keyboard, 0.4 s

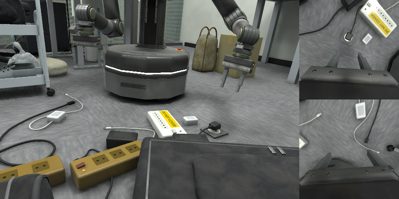R -270 200 959, 0 100 0, -97 0 24, 110. L 343 245 831, -21 97 -14, -78 -8 62, 54. Camera 433, 2 36 93, 100 -5 0

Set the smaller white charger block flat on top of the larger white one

L> a26 f34 w4 k6 e13 j6
